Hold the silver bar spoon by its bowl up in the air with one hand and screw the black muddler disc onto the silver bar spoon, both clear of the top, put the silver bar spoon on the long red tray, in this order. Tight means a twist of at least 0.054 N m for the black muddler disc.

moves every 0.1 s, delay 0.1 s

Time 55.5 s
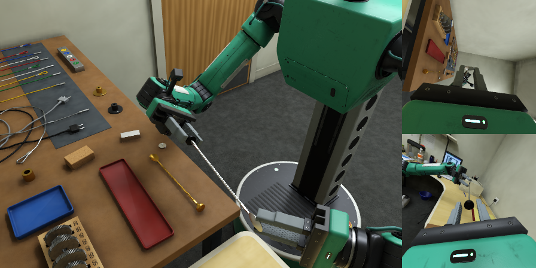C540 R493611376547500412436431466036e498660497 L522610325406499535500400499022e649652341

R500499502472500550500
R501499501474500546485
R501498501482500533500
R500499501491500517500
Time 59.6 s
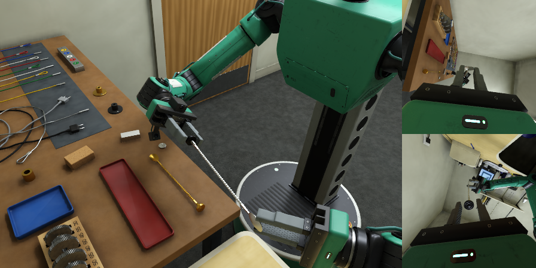C540 R493611376547500412569562537036e488652505 L522610325406499535500400499022e649652341

R501499501473500549500e510509491
R500499502472500550500
R501498502472499549500
R500499501472500549500
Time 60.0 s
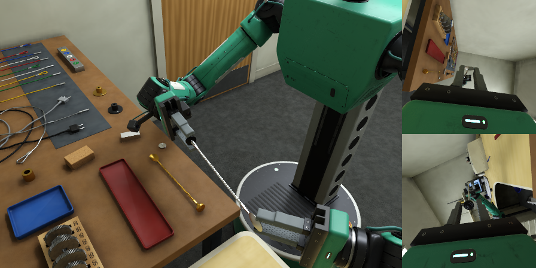C540 R493611376547500412506600504036e492656502 L522610325406499535500400499022e649652341

R500499501473500548500
R501499501472500549500
R501499502472500549500e508505493
R500499502472500549500
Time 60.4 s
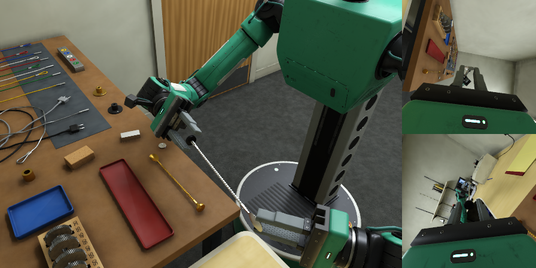C540 R493611376547500412439572468036e494658500 L522610325406499535500400499022e649652341

R500499501473500549500
R500499501473500550500
R500499502472500549500e506504494
R501499502472499548500
